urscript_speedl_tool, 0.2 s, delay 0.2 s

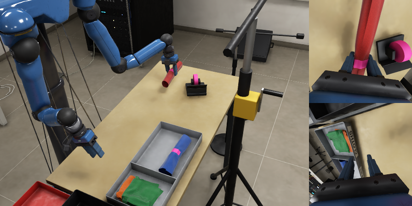R -311 1004 976, 42 90 -9, -80 42 43, 40. L 49 1064 1708, 12 99 -6, 90 -14 -41, 39. Base. Camera 1165, -4 60 80, 100 6 0

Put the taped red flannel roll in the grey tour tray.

speedl(in_tool([0.000, 0.000, 0.000, 0.00, 0.00, 0.00]), a=5) # right
rq_move(146) # right
speedl(in_tool([-0.180, 0.009, -0.012, 0.01, 0.01, 0.04]), a=5) # left
rq_move(176) # left
set_base([0.000, 0.000, 0.00])
